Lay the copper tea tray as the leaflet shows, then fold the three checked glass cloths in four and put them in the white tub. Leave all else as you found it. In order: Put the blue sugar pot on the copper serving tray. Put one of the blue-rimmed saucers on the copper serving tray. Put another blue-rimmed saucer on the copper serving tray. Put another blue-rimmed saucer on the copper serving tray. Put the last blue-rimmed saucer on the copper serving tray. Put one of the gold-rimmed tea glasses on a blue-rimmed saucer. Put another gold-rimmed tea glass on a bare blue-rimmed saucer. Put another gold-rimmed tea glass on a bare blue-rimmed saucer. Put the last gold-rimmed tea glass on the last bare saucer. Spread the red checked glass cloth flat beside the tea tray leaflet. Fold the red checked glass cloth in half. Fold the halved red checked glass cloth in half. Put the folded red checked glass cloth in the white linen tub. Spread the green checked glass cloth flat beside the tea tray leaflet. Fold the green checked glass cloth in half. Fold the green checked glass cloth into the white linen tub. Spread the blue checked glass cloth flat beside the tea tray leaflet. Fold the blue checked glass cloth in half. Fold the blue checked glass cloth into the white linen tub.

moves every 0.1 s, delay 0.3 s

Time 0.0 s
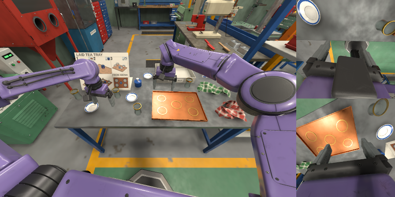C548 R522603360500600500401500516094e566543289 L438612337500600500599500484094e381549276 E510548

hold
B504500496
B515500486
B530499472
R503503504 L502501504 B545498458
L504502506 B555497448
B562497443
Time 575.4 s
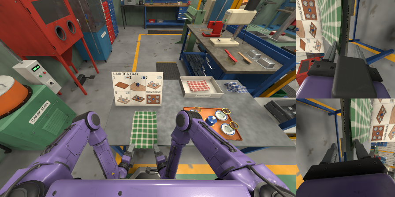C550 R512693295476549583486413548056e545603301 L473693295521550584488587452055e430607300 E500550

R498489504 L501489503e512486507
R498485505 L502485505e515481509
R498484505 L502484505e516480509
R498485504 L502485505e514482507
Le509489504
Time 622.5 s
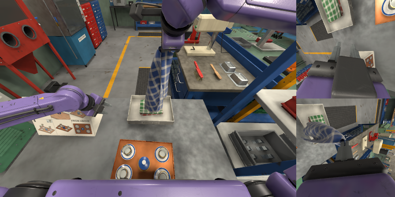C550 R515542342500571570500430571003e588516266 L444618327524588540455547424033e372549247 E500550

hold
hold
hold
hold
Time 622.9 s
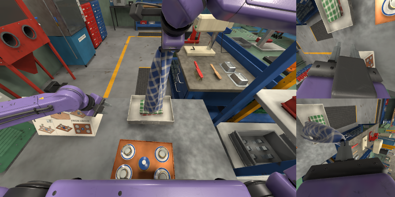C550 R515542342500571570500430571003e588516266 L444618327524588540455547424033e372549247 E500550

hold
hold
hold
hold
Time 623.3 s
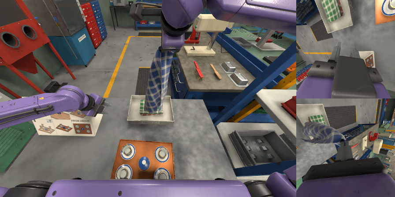C550 R515542342500571570500430571003e588516266 L444618327524588540455547424033e372549247 E500550

hold
hold
hold
hold
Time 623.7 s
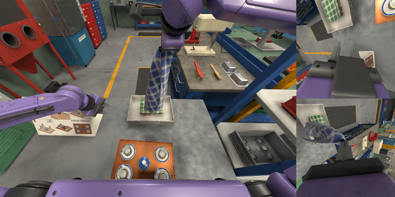C550 R515542342500571570500430571003e588516266 L444618327524588540455547424033e372549247 E500550

hold
hold
hold
hold
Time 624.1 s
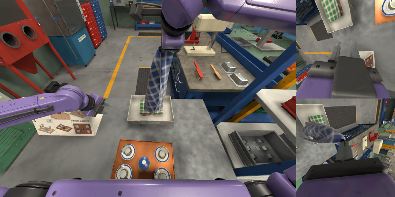C550 R515542342500571570500430571003e588516266 L444618327524588540455547424033e372549247 E500550

hold
hold
hold
hold
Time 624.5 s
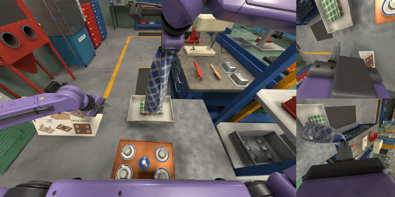C550 R515542342500571570500430571003e588516266 L444618327524588540455547424033e372549247 E500550

hold
hold
hold
hold
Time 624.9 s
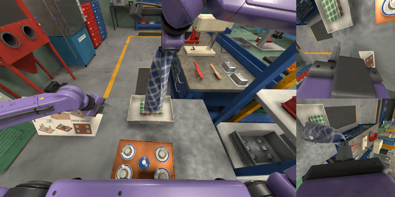C550 R515542342500571570500430571003e588516266 L444618327524588540455547424033e372549247 E500550

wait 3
B499500497
B497500490
B494500481
R501499499 B490500473
R502499498 L502499499 B487500465
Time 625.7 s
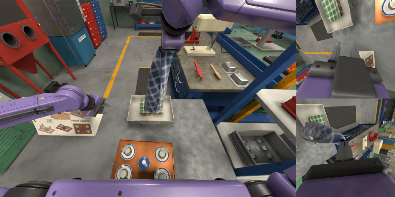C550 R515542342500571570500430571003e588516265 L444618327524588540455547424033e372549247 E500550

R502499498 B485501457
R502499498 B483501450
L501500500 B481501444
B478501439
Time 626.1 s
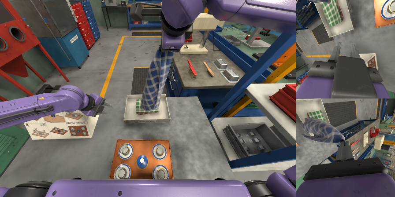C550 R515542342500571570500430571003e589516265 L444618327524588540455547424033e373549247 E500550

R501499499500501500500 B476502432
B474502426
L501499499 B473502422
B471502419
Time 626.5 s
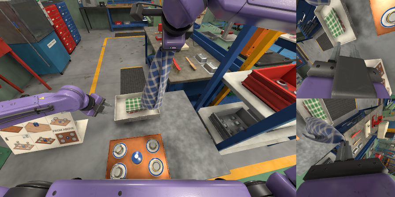C550 R515542342500571570500430571003e589516265 L444618327524588540455547424033e373549247 E500550

B470502416
B469503413
B469503411
B469503410
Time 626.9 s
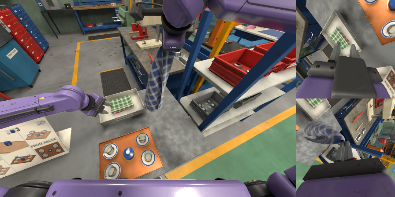C550 R515542342500571570500430571003e588516265 L444618327524588540455547424033e373549248 E500550

B469503411
B469503412
B469503413
B470503415
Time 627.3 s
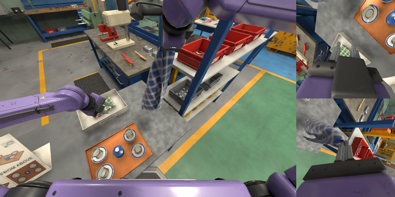C550 R515542342500571570500430571003e588516265 L444618327524588540455547424033e373548248 E500550

B471503418
B472503422
B473502426
B475502431
